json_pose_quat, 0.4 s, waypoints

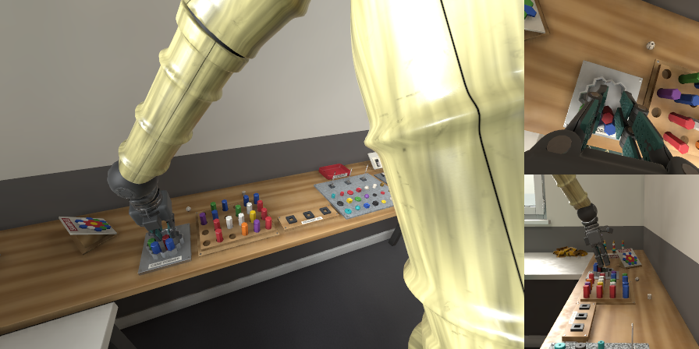R 584 184 73, 29 4 -96, 14 -99 0, 23. Camera 138 -17 511, 83 -16 -53, -19 -98 0
{"arm": {"position": [0.584, 0.184, 0.073], "rotation": [0.011, -0.987, -0.069, -0.148], "gripper": 0.023}}

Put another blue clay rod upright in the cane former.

{"arm": {"position": [0.586, 0.179, 0.100], "rotation": [0.010, -0.986, -0.070, -0.148]}}
